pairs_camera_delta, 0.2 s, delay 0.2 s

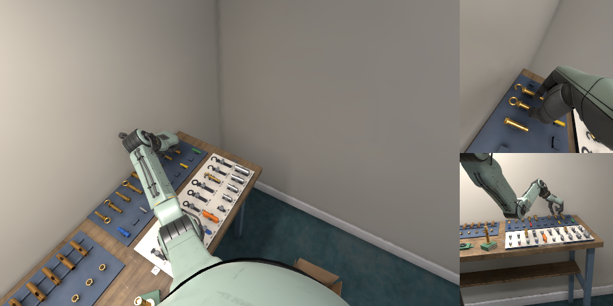R -282 -4 967, -14 53 84, 54 -67 51, 9, tips 20 36 148, 21 77 150, 8 52 89, -13 48 80. Base. Camera 790, 0 -65 -76

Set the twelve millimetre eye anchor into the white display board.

position x=+0 y=+1 z=+2 rotation rx=+0.5 ry=-0.2 rz=+0.1 grip=+1 thumb thumb_x=+0 thumb_y=+1 thumb_z=+0 index index_x=+0 index_y=+0 index_z=+0 middle middle_x=+0 middle_y=+0 middle_z=+0 ring ring_x=+0 ring_y=+0 ring_z=+0 | base forward=+0 left=+0 turn_left=+0.0
